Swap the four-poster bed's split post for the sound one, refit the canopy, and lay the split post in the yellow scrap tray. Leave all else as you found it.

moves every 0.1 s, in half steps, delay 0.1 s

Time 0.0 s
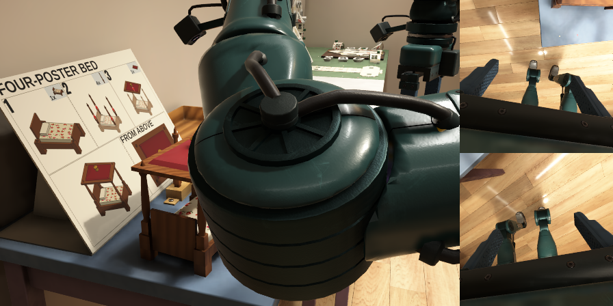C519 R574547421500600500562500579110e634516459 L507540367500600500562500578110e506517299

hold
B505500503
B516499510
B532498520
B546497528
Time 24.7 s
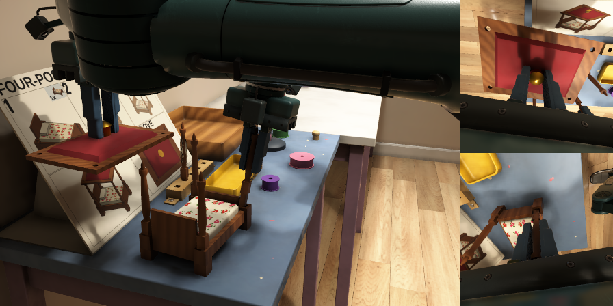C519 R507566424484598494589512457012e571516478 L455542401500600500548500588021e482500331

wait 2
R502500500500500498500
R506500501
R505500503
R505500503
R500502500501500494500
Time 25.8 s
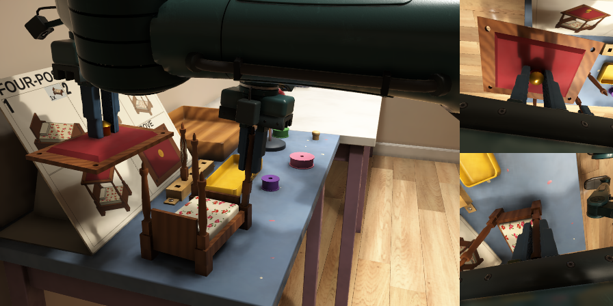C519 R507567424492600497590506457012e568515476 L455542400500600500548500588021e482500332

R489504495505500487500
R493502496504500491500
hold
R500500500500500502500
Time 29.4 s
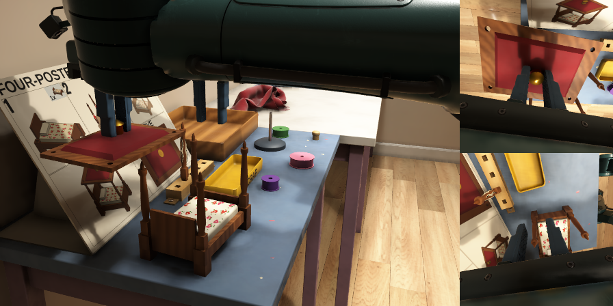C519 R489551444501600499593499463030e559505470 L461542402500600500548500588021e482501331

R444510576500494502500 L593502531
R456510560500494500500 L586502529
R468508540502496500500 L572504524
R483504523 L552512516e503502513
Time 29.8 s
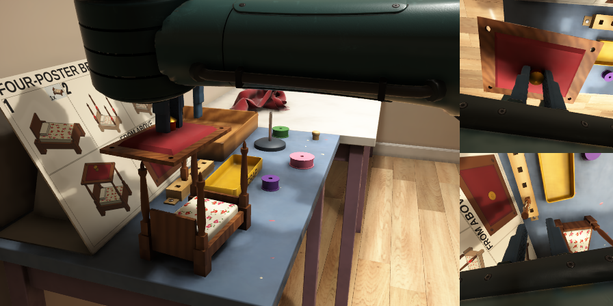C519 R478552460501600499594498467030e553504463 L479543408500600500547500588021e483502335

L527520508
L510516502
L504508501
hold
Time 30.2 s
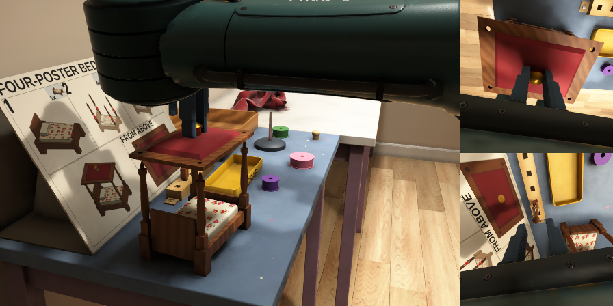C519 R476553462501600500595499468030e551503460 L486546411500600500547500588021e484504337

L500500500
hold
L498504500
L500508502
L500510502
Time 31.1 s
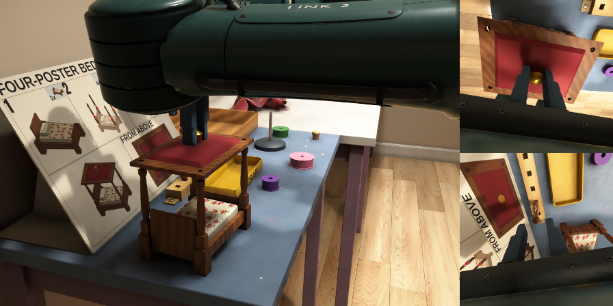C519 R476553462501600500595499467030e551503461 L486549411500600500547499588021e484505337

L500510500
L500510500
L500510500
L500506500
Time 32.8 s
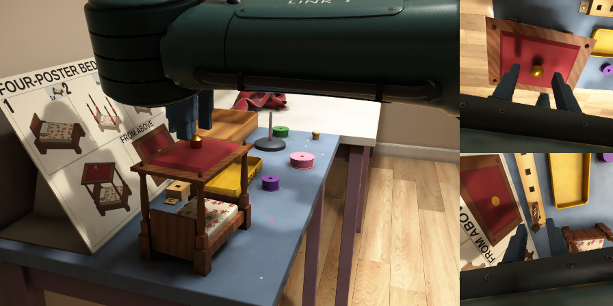C519 R476562461501600500595499468030e551507460 L486544411500600500547500588050e484504337

L519442459e492452463
L524450446e491452451
L526462446e493452447
L522474456
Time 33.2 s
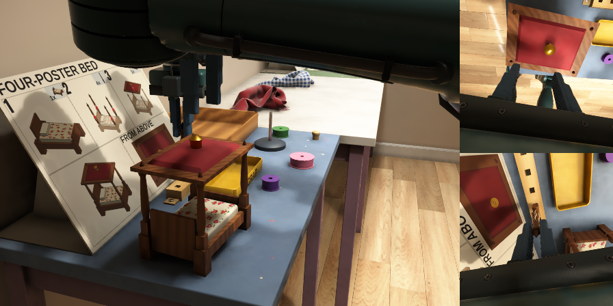C519 R475563462501600500595499468012e550508460 L491532402500600501547500588050e483495330

L515484471
R500500500 L507492485
hold
hold
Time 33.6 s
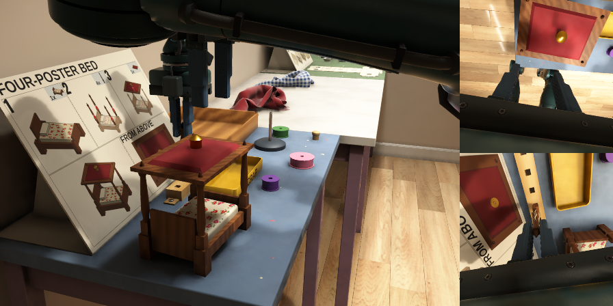C519 R476563462501600500595499467012e550508460 L493529397500600500547500588050e482491324

hold
R500490500 L500500500
R500478500
R500464500
R502458500
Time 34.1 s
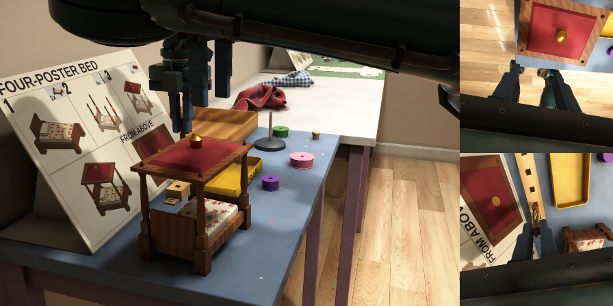C519 R475560462501600500595499467012e551507460 L493529397500600500547500588050e482491324

R508458500495500503500
R519464498488500506500
R533480499478500507500
R545496502469502509500
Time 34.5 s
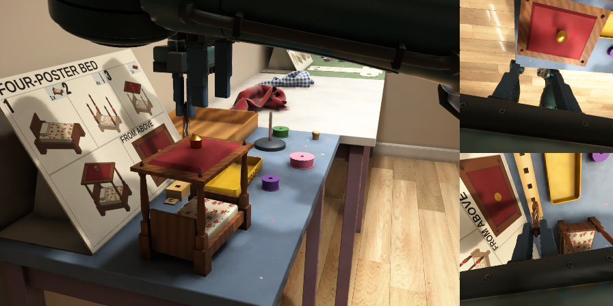C519 R478552461498600494595500467012e553504464 L493529397500600500547500588050e482491324

R548506505464502513500
R550508507464502513500
R553510512464500513500
R557512521464500513500
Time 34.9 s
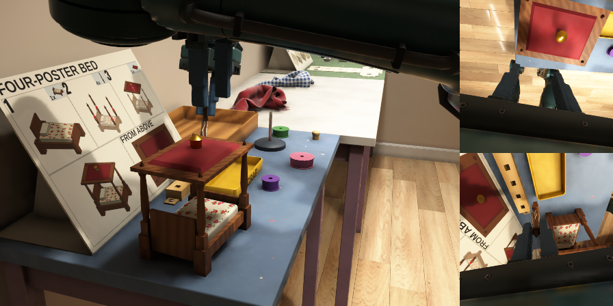C519 R488553462489595470594500466012e567510476 L493529397500600500547500588050e482491324

R554516533464502513500
R549518538469502511500
R534520530478500507500
R523520517489500504500
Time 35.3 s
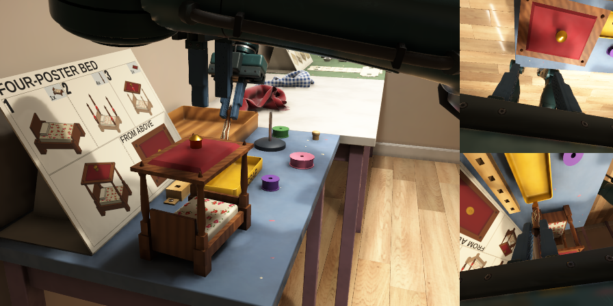C519 R499557469481584449594500465012e582517484 L493529397500600500547500588050e482491324

R511514507496500501500
hold
hold
R500500500
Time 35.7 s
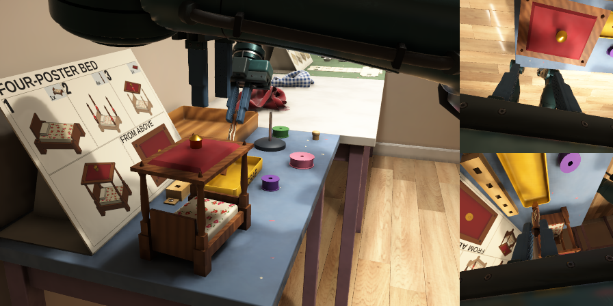C519 R501559471480582446594500465012e586519485 L493529397500600500547500588050e482491324

R500502500
R499516496
R497534493
R500548502
R505554515
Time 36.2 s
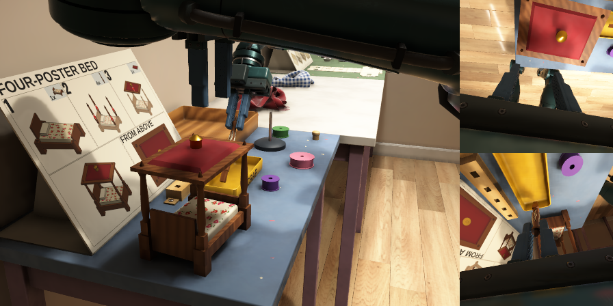C519 R501563470480582446594500466012e586521484 L493529397500600500547500588050e482491324

R512556529
R514554538
R516556540
R514558538
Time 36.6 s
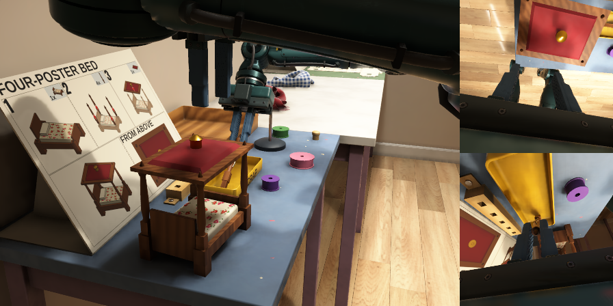C519 R503575476480582446594500465012e586524483 L493529397500600500547500588050e482491324

R511558531
R507554522
R507548516
R504536511
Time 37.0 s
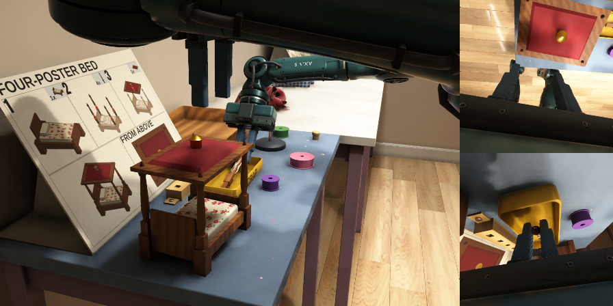C519 R505587482480582446594500465012e584528481 L493529397500600500547500588050e482491324

R503520507
hold
hold
R500500500
R500500500500500500514
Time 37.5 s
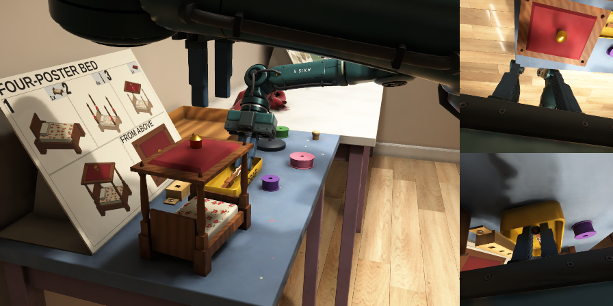C519 R506590483480582446594500465012e583530480 L493529397500600500547500588050e482491324

hold
hold
hold
R500498500
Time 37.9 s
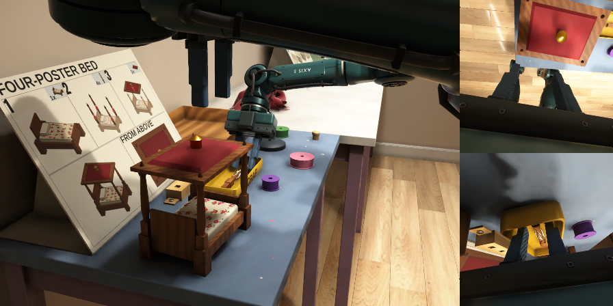C519 R506590483480582446594500465026e583530480 L493529397500600500547500588050e482491324

R500486500
R500470500500500500509
R500456500
R502444500
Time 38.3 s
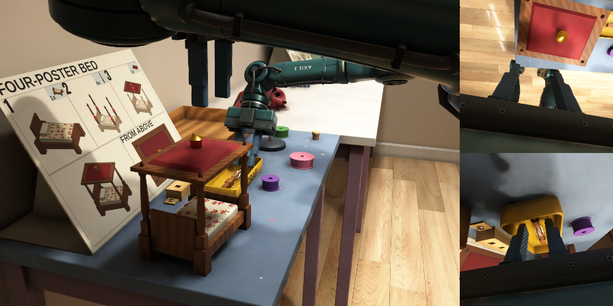C519 R506587483480582446594500465031e584529481 L493529397500600500547500588050e482491324

R507430497
R513420495
R519422490
R523434489
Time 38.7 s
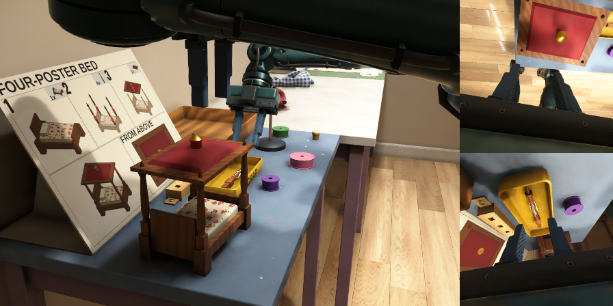C519 R507573483480582446594500465035e588524484 L493529397500600500547500588050e482491324

R519450490
R514464493
R507482495
hold
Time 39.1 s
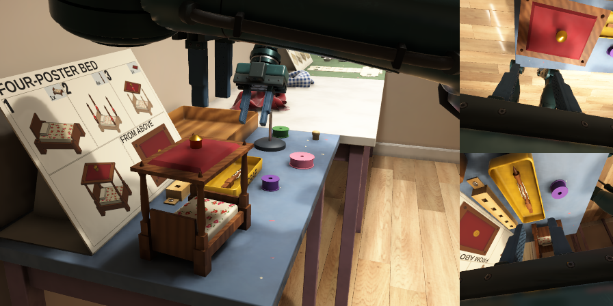C519 R511563481480582447594500465035e594520487 L493529397500600500547500588050e482491324

hold
hold
hold
hold
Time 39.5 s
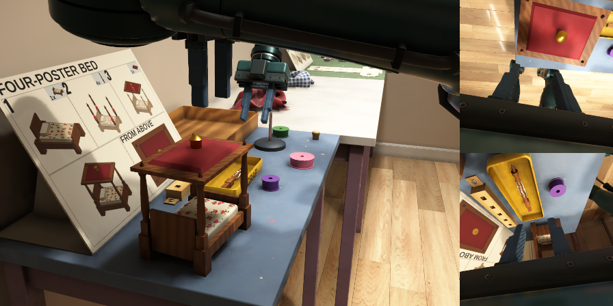C519 R511561481480582446594500465035e594520487 L493529397500600500547500588050e482491324

hold
hold
hold
hold
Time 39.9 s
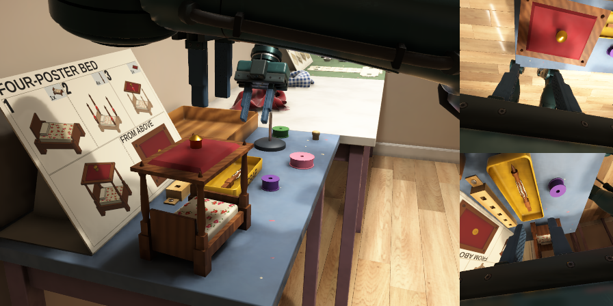C519 R511561481480582446594500465035e594520487 L493529397500600500547500588050e482491324

done
